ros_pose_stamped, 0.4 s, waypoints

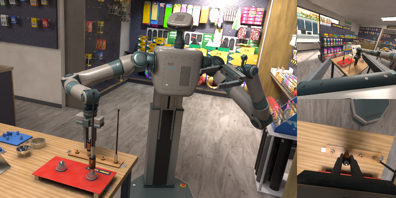R 488 -493 63, 0 0 -100, 39 92 0, 26. L 480 75 443, 37 -92 -12, -87 -39 30, 128. Base. Camera 1640 -367 695, -95 12 -30, 10 99 8
right_pose: {position: {x: 0.4885, y: -0.4927, z: 0.0631}, orientation: {x: -0.198, y: -0.980, z: -0.001, w: 0.002}}
right_gripper: {position: 0.0262}
left_pose: {position: {x: 0.4797, y: 0.0746, z: 0.4428}, orientation: {x: 0.676, y: -0.321, z: 0.485, w: 0.452}}
left_gripper: {position: 0.1280}
base: {forward: 0.0000, left: 0.0000, turn_left: 0.000}

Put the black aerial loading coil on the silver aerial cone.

right_pose: {position: {x: 0.5485, y: -0.5332, z: 0.1113}, orientation: {x: -0.198, y: -0.980, z: -0.002, w: 0.002}}
right_gripper: {position: 0.0162}
left_pose: {position: {x: 0.4792, y: 0.0751, z: 0.4430}, orientation: {x: 0.676, y: -0.320, z: 0.486, w: 0.452}}
base: {forward: -0.0001, left: 0.0002, turn_left: 0.000}
